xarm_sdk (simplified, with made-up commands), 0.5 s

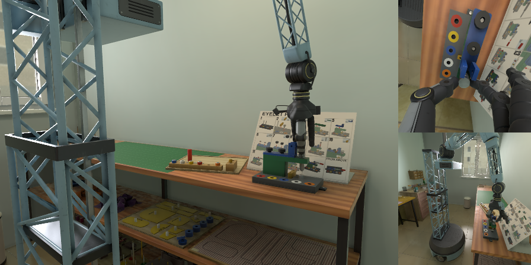R 635 -360 145, 5 -3 -100, 96 28 4, 20, tips 0 -24 176, 30 99 175, 0 19 178, -30 95 176. Base. Camera -396 -732 332, 76 64 -12, 65 -76 -1
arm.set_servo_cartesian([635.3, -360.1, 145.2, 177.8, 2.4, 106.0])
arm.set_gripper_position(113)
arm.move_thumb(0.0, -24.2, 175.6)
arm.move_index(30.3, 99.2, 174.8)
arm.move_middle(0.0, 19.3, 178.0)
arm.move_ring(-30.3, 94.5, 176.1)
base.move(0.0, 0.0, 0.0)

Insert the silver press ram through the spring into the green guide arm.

arm.set_servo_cartesian([635.3, -360.1, 146.1, 177.8, 2.4, 106.0])
arm.set_gripper_position(137)
arm.move_thumb(0.0, -27.0, 175.8)
arm.move_index(30.3, 99.3, 174.8)
arm.move_middle(0.0, 21.6, 178.1)
arm.move_ring(-30.3, 94.1, 176.3)
base.move(-0.1, 0.0, 0.0)
